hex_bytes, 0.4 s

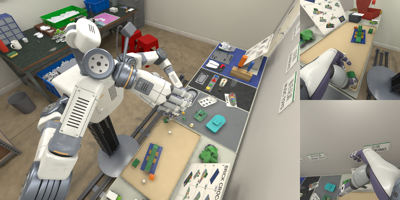R 72 328 321, 61 62 50, 66 -4 -75, 96, tips 15 -12 123, 21 106 124, 4 106 125, -13 107 122, -28 104 102. L 127 985 656, -59 81 -8, -14 0 99, 26, tips 15 -18 125, 15 -75 125, 6 -43 74, -10 -40 66, -22 -39 60. Base. Camera 1052, 0 77 64, 100 0 0

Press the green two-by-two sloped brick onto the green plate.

80080080080080080000080080080080080080080080080080080080080080080077780289A800800800B8F800800800800800800800800800800800800800800800800800800
